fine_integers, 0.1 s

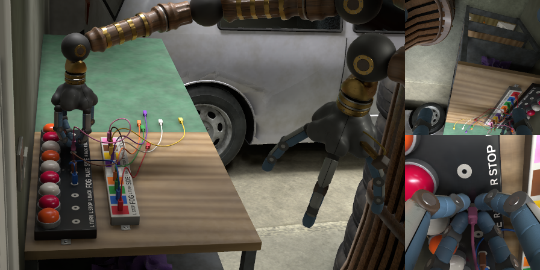R 844 -376 62, 1 5 -100, -57 82 4, 18, tips 0 -18 179, 18 0 179, 0 19 179, -19 0 179. L 395 368 322, 5 -20 -98, 53 83 -15, 195, tips 0 110 179, 110 0 179, 0 -110 179, -110 0 179. Base. Camera 891 1336 885, -23 -88 -42, -97 21 10
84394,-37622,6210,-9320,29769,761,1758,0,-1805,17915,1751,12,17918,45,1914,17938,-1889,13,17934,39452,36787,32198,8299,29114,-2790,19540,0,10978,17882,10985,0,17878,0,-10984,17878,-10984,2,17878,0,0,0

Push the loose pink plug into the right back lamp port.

84383,-37692,6134,-9322,29772,749,296,0,-1825,17889,1761,6,17917,-1147,11,16833,-89,1115,16838,39453,36755,32212,8298,29115,-2779,19540,0,10978,17881,10986,0,17878,0,-10986,17877,-10985,2,17878,21,-7,1
